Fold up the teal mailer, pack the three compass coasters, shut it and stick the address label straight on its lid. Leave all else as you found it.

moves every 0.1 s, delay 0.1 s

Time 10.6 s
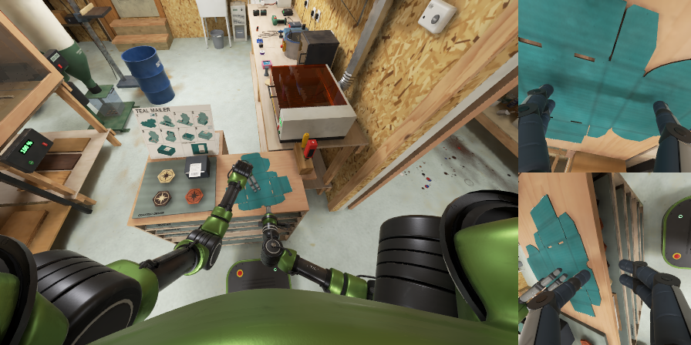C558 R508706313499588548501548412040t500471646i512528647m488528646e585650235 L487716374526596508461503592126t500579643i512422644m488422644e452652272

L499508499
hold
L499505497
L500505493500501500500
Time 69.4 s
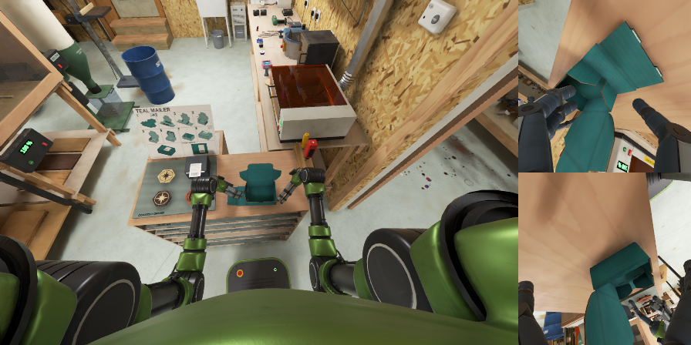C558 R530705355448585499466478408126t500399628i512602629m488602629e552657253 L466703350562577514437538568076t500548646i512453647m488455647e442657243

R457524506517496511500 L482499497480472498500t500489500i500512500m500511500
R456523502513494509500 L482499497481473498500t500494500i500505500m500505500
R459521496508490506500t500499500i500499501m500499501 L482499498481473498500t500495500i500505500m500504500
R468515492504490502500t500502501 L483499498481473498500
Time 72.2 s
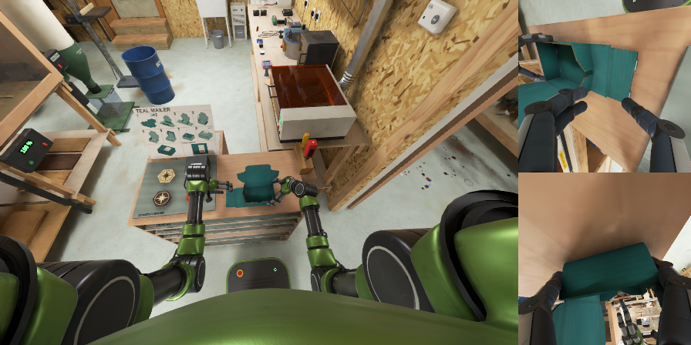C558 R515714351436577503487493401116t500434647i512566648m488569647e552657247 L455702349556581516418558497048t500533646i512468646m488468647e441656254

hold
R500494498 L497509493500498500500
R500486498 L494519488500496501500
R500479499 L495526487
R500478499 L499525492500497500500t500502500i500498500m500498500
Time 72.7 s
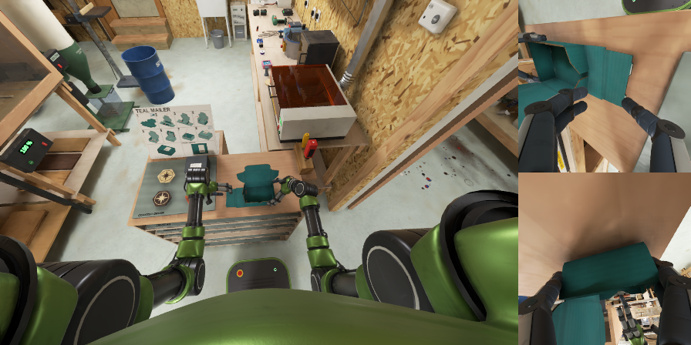C558 R515711351436577503487493401116t500434647i512566648m488569647e552657246 L454706346556581517418557495048t500533646i512468646m488468647e441657252

R500484499 L508517497
L515509500t500504500i500496500m500496500
L520501501500500498500t500504500i500496500m500496500
R500500499 L521497501500500496500i500496500
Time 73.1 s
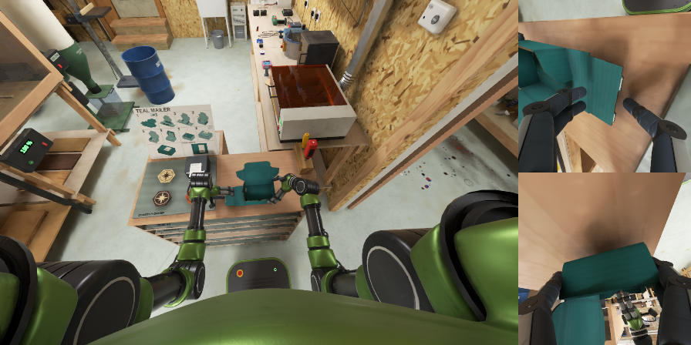C558 R515707351437577503487493401116t500434647i512566648m488569647e552657246 L456712346556581518418557493053t500536646i512466646m488465647e442657250

R500505499 L517493500501500493500t500504500i500496500m500496500
R500510498 L512489500501500490500
R500515498 L508486499502500487500
R500516499 L508484500502500484500
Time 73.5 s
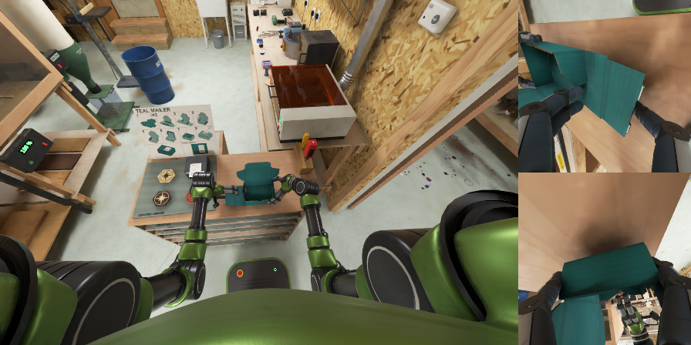C558 R515709351436577503487493401116t500434647i512566648m488569647e552657246 L462709346562576519423564493062t500541646i512462646m488462647e442657250

R500517500 L509484500502500480500
R500516500 L512485500502500476500
R500511499 L511487500502500475500t500498500
L511489500502500475500t500498500i500501500m500501500
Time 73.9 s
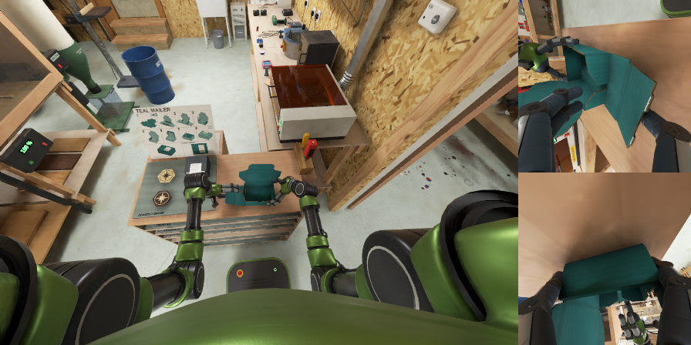C558 R515714351436577502487493401116t500435647i512566647m488569647e552657247 L465704347578559520440580495064t500543646i512461646m488461647e441657250

R499506498i500480504 L509492500502500475500t500494500i500504500m500504500
L508494501502501475500t500489499i500507500m500507499
L506496500502500474500t500482497i500512498m500512498
L505497500502500472500t500482496i500512498m500512498
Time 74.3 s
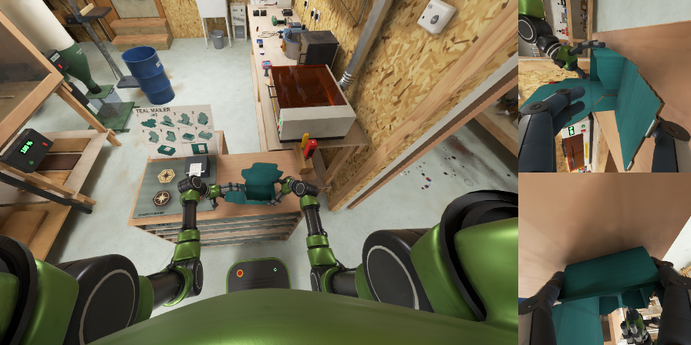C558 R515714352436577502488492401116t500434647i512566647m488569647e552657248 L469701347591535521465594497055t500538645i512466646m488466646e440657251

L506498500502500471500t500501501i500497501m500497501
L507498501503500472500t500508502
L509500500503500474500t500510502
L510501500502500478500t500505501i500497500m500497500
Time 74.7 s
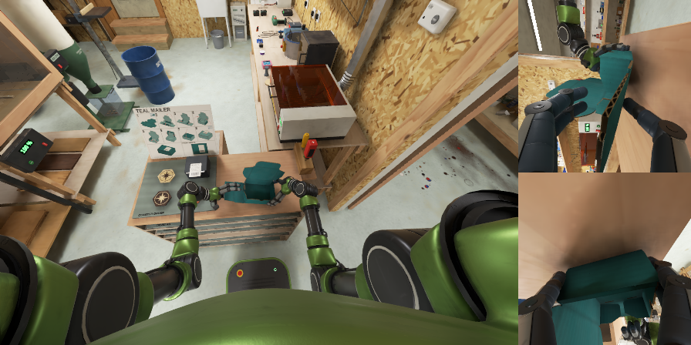C558 R515714351436577502487492401114t500435647i512564648m488568647e552657247 L471700347598503521497600500052t500536645i512467647m488467647e438656255

L508501500501499485500t500502501
hold
Rt500520499i500485500m500483501 Lt500498500
Rt500512497i500490498m500490498 Lt500497499
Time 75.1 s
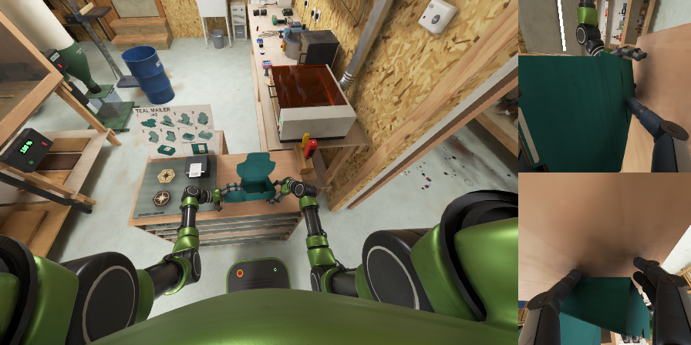C558 R515715351436577502487492401073t500458650i512548651m488548651e552657247 L473700347597487522513599501057t500540646i512465647m488465647e437656258

Rt500510496i500490497m500491497 Lt500497499
Rt500491497i500502497m500501497
Rt500479498i500513498m500513498
Rt500475499i500519499m500519499 Lt500499500
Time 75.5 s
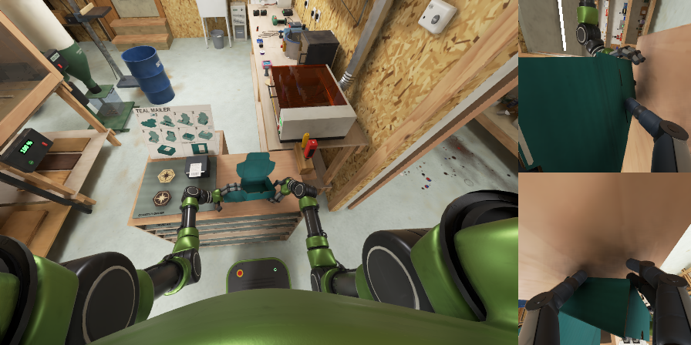C558 R515715351436577503487493401061t500462647i512540648m488541648e552657247 L473700347597487522514599501055t500537645i512465647m488465647e437656258

Ri500515499m500515499
L500499499t500498500
hold
L500499498
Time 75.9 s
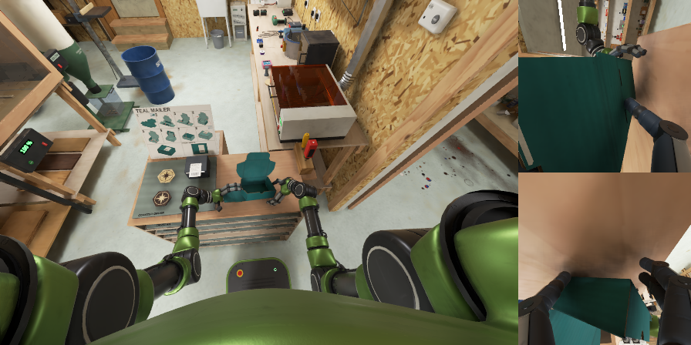C558 R515715351436577503487493401098t500442646i512557647m488557647e552657246 L473700347597487522514599501054t500536645i512465647m488465647e437656258

hold
hold
L500499499
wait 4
L500499498
Lt500500499
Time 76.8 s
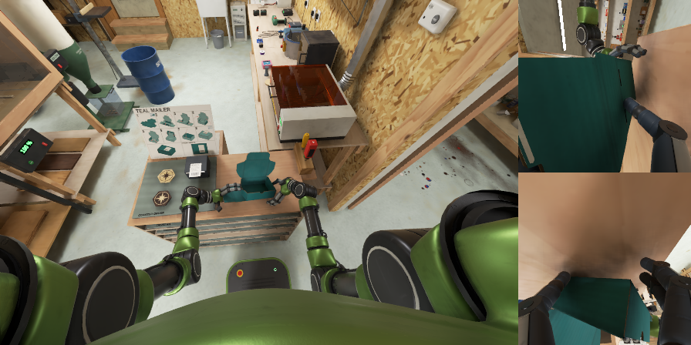C558 R515715351436577503487493401099t500441646i512558647m488558647e552657246 L473700347597487522513599501053t500536646i512465647m488465647e437656258

Lt500500499
L500499499t500501500
Lt500500501
hold
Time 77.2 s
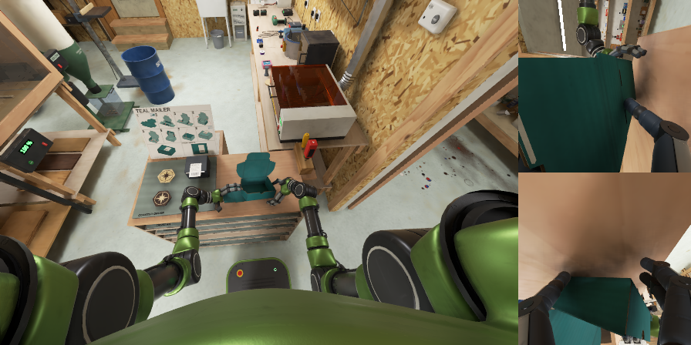C558 R515715351436577503487493401099t500441646i512558647m488558647e552657247 L473700347597487522513599501054t500536645i512465647m488465647e437656257

hold
hold
hold
hold
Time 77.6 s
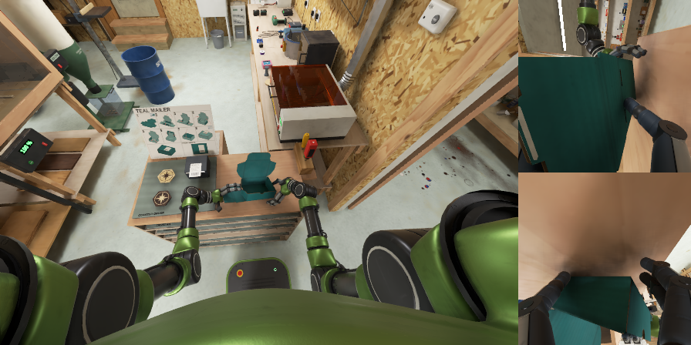C558 R515715351436577503487493401099t500441646i512558647m488558647e552657246 L473700347597487522514599501054t500536646i512465647m488465647e437656257

hold
R507488498t500503500i500496500m500497500
R513475497499499499500t500511500i500488500m500489500
R520461497497496498500t500511500i500488500m500489500
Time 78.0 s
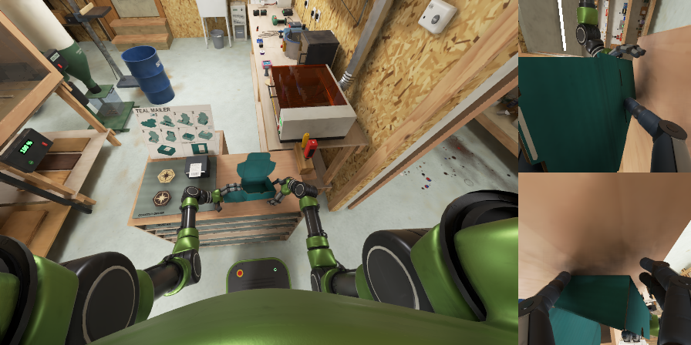C558 R516713351436577503487493401096t500443646i512556647m488556647e552657246 L473700347597487522514599501054t500536646i512465647m488465647e438656257

R522454497494493496500t500511500i500488500m500489500
R521453499492489495500t500511500i500488500m500489500
R516456500490486493500t500511500i500488500m500488500
R505463500488483492500t500512500i500488500m500488500
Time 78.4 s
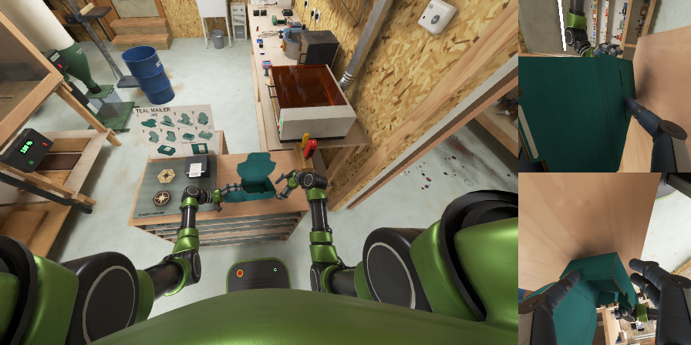C558 R522699350440580493495487401066t500458646i512540647m488542647e552657249 L473700347597487522514599501054t500536646i512465647m488465647e437656258

R492470500486481491500t500502500i500498500m500498500
R477481499486481491500t500511498i500491499m500492499
R468493497488484492500t500502500i500499500m500498500
R470507493492489495500t500511498i500492499m500491499
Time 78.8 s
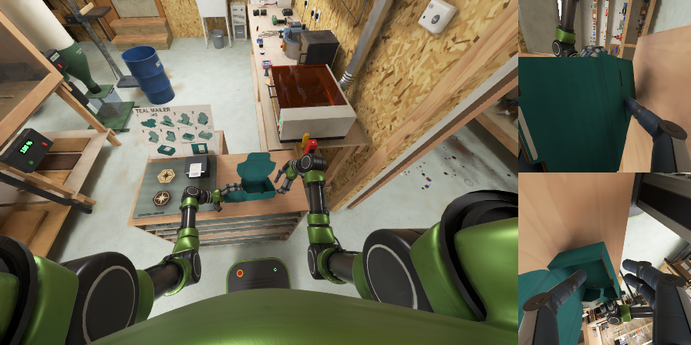C558 R520690350452582470513472405047t500468645i512531646m488533647e552657263 L473700347597487522513599501054t500536646i512465647m488465647e437656257

R478519489t500502500i500498500m500497500
R486529486t500503500i500497500
R491533484t500507499i500494499m500494499
R495525488500500500500t500504500i500496500m500495500
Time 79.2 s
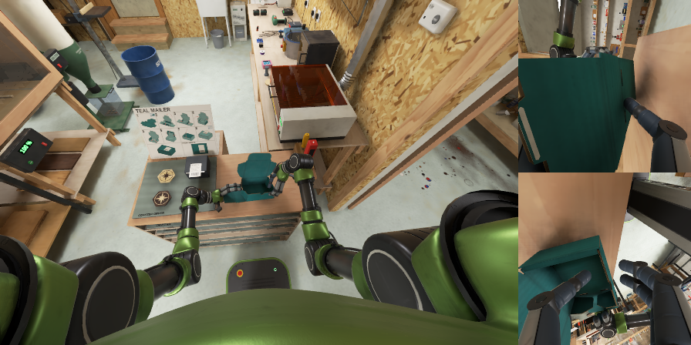C558 R513697346457582462519467408039t500472645i512528646m488529646e550656266 L473700347597487522514599501054t500536646i512465647m488465647e438656257

Rt500503501i500496501
Rt500502501i500497501m500496501
Rt500503501i500496501m500496501
R500500499t500505500i500495500m500495500
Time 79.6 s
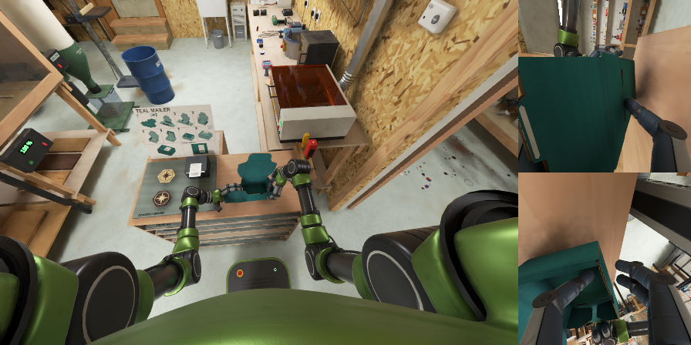C558 R511702344457582462519467408028t500477645i512523647m488523647e550656264 L473700347597487522513599501054t500536646i512465647m488465647e437656257

Rt500505500i500494500m500494500
Rt500505500i500494500m500494500
Rt500505500i500494500m500495500
Rt500505500i500494500m500494500
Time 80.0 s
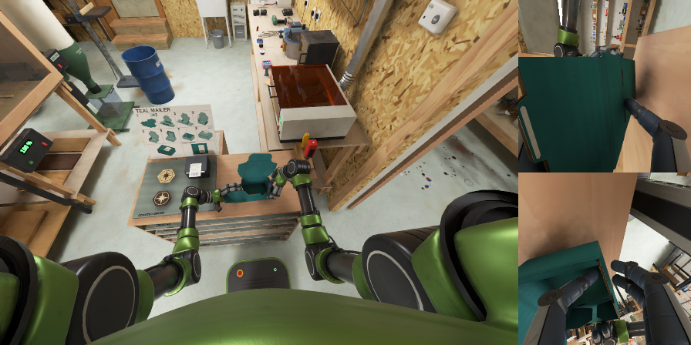C558 R511702344457582462519467408016t500483646i512516647m488517647e550656263 L473700347597487522513599501054t500536646i512465647m488465647e438656257

Rt500505500i500494500m500494500
Rt500505500i500494500m500494500
Rt500505500i500494500m500494500
R500499499t500505500i500494500m500494500
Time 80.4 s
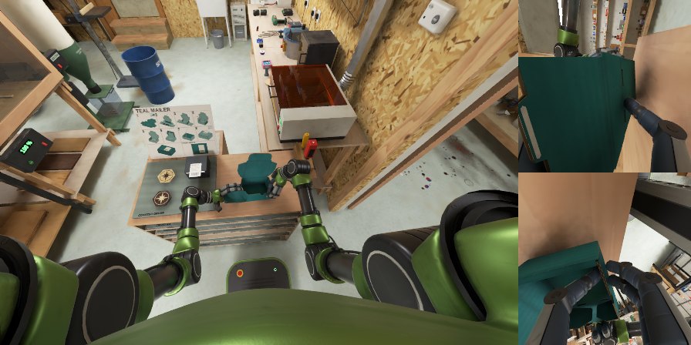C558 R511702344457582462519467408004t500489646i512509647m488511647e550656263 L473700347597487522514599501054t500536646i512465647m488465647e438656257

Rt500502499i500498499m500497499
Rt500510495i500492496m500490495
Rt500519489i500486492m500483491
Rt500524486i500483491m500480490
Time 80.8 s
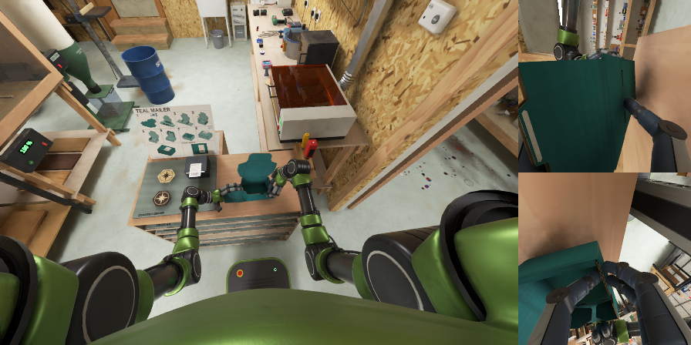C558 R511702344457582462519467408000t500491645i512506646m488508647e550656263 L473700347597487522514599501054t500536646i512465647m488465647e438656257

Rt500522487i500483491
Rt500522487i500482491
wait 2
R501502496504502501500 L496498501500500507500
R501505492509503502500 L491498503499500514500t500501500i500499500m500499500
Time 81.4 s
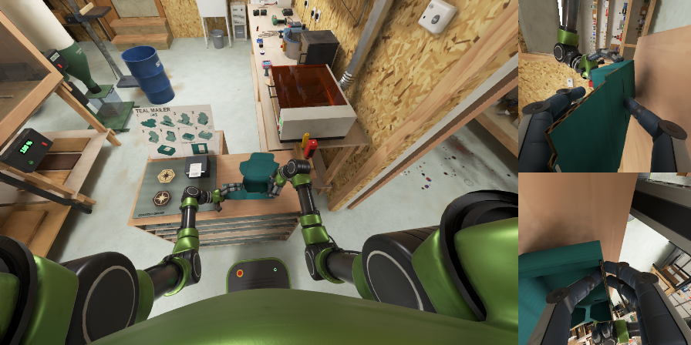C558 R511702344457582462519466408000t500493644i512506646m488507646e550656263 L473700347597487522514599501054t500536646i512465647m488465647e438656257

R501508489513505502500 L489497503499499521500
R501509487515506502500 L490498501498499524500t500503500i500497500m500497500
R500509487515506501500 L493499499498500527500
R500510488514506500500 L494500499498500528500t500503500i500497500m500497500
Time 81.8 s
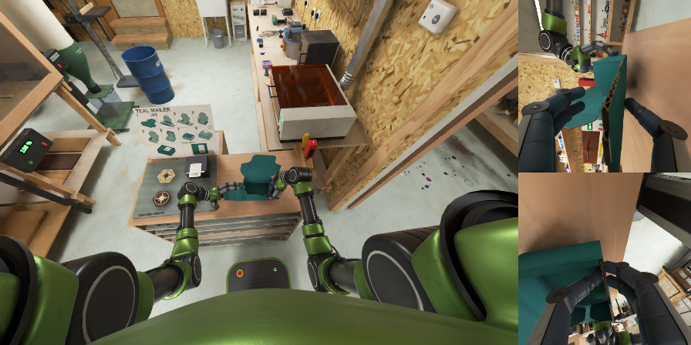C558 R511704342454585474515478404000t500493644i512506646m488507646e552657254 L470700348597506523494600499056t500537646i512464647m488464647e438656254

R499509490511505499500 L494501499498500528500
R499508491508504498500 L494502499498500526500
R500505493506503496500 L493504499498500525500
R499504494504502495500 L492506499498500524500
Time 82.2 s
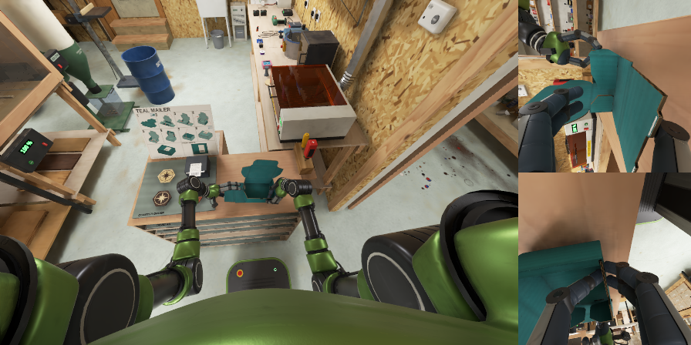C558 R511708339454588488509491401000t500493644i512506646m488507646e553657243 L468701348590537522463593497061t500540646i512462647m488462647e440657252

R498503496503501494500 L490508499498500525500
R497503498502500493500 L489511498498500525500
R497503498502500491500 L490513498498500524500
R496504499502500489500 L492514498498500521500t500499500i500501500m500501500
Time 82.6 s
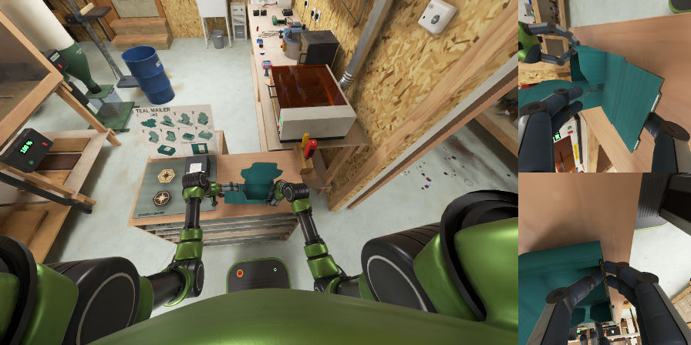C558 R511709338460591492507494400000t500493644i512506646m488507646e554657240 L464704348576561521438579495061t500540646i512462647m488462647e441657251

R496505498502499488500 L494514499498500518500t500496499i500503500m500503500
R496506499502499489500 L495513499499500514500t500492499i500506500m500506500
R497505499502499492500 L497509499500500509500t500491498i500507499m500507499
Lt500502500i500499500m500499500
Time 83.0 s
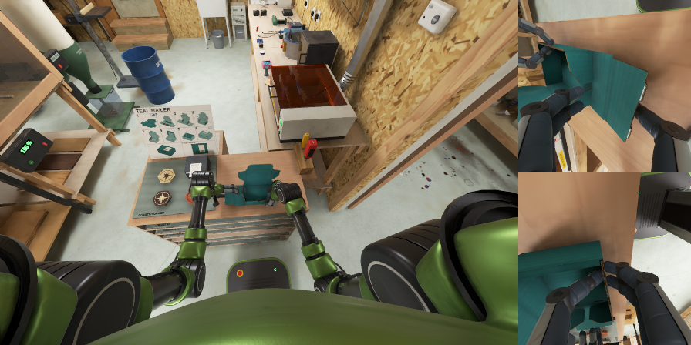C558 R510711338472596494507496400000t500493644i512506646m488507646e555657242 L462710347561577519423563493055t500537645i512464647m488464647e442657252

Lt500505501
Lt500507501
hold
R501502499
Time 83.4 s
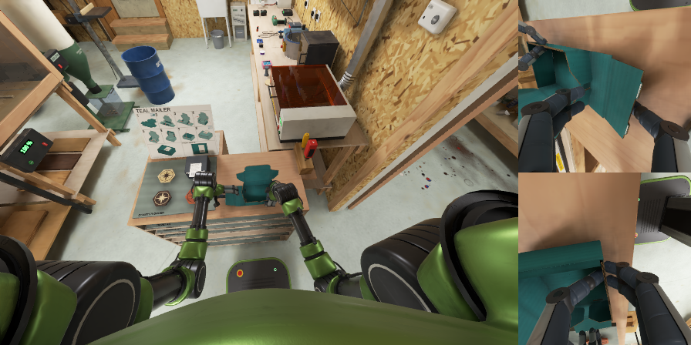C558 R509711338475597495507497400000t500493644i512506646m488507646e555657242 L461711347558579519420560494058t500539646i512464647m488464647e442657252

R501503499 L501497499500499498500t500503500i500497500m500498500
R501504499 L501493499500499494500
R501505499 L502488499501499490500i500498500m500498500
L503485500501499486500
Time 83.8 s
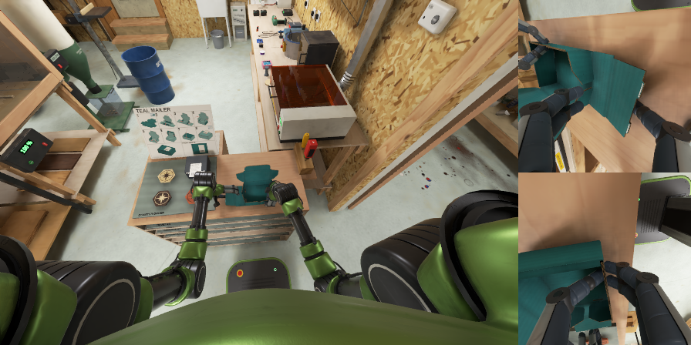C558 R509711338475597495507497400000t500493644i512506646m488507646e555657242 L461710347560578520422562493063t500542646i512462647m488462647e442657251

Rt500520488m500481490 L506484500502500482500t500499500
L509485501502500478500t500498500
L511486501502500476500t500497500
L511488500502500475500t500496500
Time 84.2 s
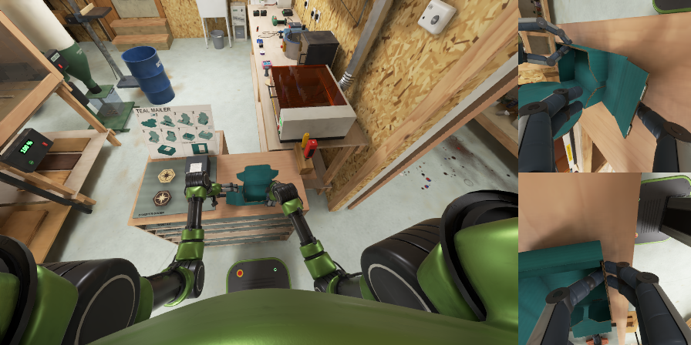C558 R509711338475597495507497400000t500493644i512506646m488507646e555657243 L463705348573565521435576494065t500544646i512461647m488461646e441657251

L510491500502500475500t500497500i500502500m500502500
L509493500503500475500t500492499i500506499m500506499
Rt500519490i500480490 L507495500502500480500t500486498i500510499m500510499
Lt500485498i500510499m500510499
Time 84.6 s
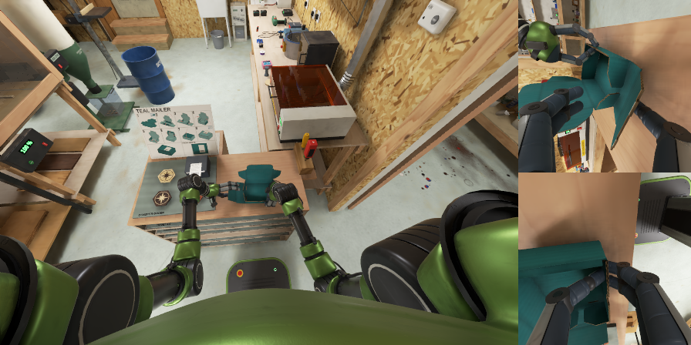C558 R510711338475597495507497400000t500494643i512507646m488507646e555657243 L467701348588541522459591496063t500543645i512463646m488463646e440657252

L503498500501500494500t500500501i500496501m500495501
L501499500t500505501m500492501
Lt500507502
Lt500504501
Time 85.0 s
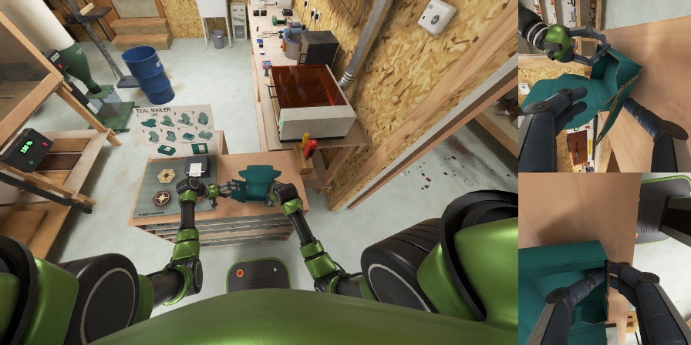C558 R510711338475597495507497400000t500494643i512507646m488507646e555657242 L468700348592530523469595497055t500537645i512466647m488465647e440657252

hold
Lt500501500
hold
R500503499 L500500499499500504500t500500499i500498500m500499500
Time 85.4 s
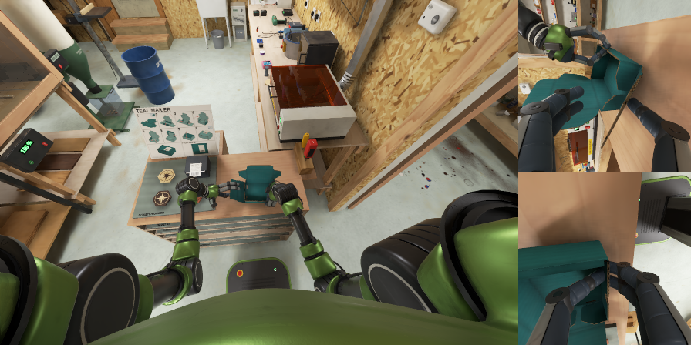C558 R510711338476597495507497400000t500494643i512507646m488507646e555657243 L468700348592530523469595497062t500542646i512463647m488462647e440657252

R500501499 L498502499498500513500
R500500499 L495504499498500521500t500499499
L493505498498500525500t500498500
R500500499 L491506498498500524500
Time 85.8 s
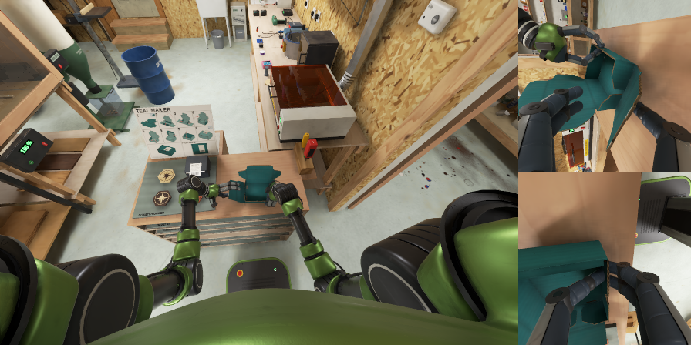C558 R510711338476597495507497400000t500493643i512507646m488507646e555657242 L467701348588541522459591496064t500542645i512461647m488462647e440657251

L491508498498500522500t500498500
Rt500512495i500487494m500488494 L492508499499500518500t500498500
R500500499t500502499i500498499m500498499
R500499499t500499500i500501500m500501500 L498502499
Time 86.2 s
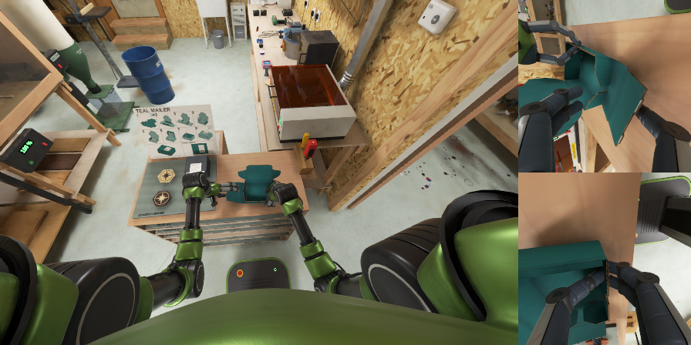C558 R509711338476597495507497400000t500493644i512507646m488507646e555657242 L463705348575563521437577494062t500541645i512461647m488461647e441657251

Rt500498500i500502500m500502500 L499500499500499502500
R500500499499500501500t500497500i500503500m500503500
R499500500497501502500t500494500i500508500m500507500
R498500502495501504500t500482501i500516500m500515500
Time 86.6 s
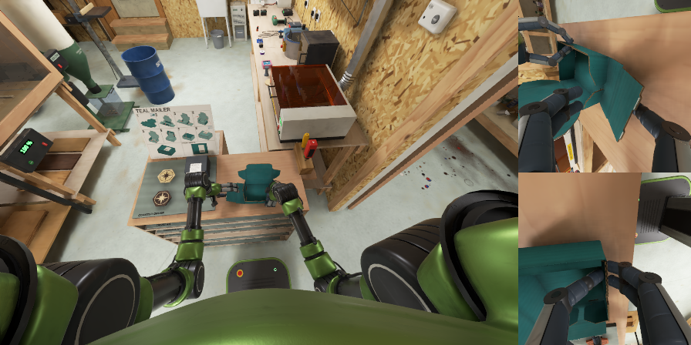C558 R509711338475597495507496400002t500490644i512509647m488510646e555657242 L463705347572566522433574494062t500540645i512461647m488461647e441657250

R497501503494501505500t500476501i500522500m500522500
R497501503493501505500t500480501i500520500m500520500
R497501503493501504500t500488500
R497501503493501504500t500495500
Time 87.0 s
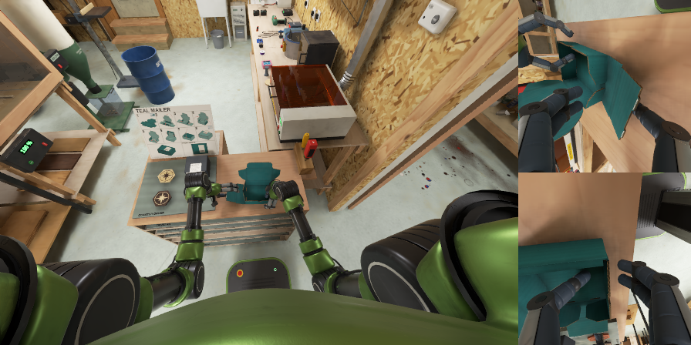C558 R508712338470595489506490401044t500468645i512530647m488529647e554657245 L463705347572566522433574493062t500540645i512461647m488461647e441657250

R497502502494501505500m500503500
R497503502495500504500
R498507501496500503500
R499512500
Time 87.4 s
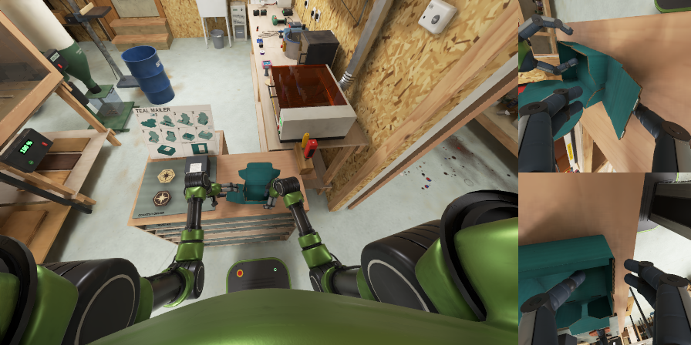C558 R507712339466592482506483402055t500464645i512536647m488536647e552657249 L463705347572566522433574493062t500540645i512461647m488461647e441657250

R500515499
R500514499 L502499499500500497500
R501512498t500498501 L505495499500501490500
Rt500496502 L508492500501501483500
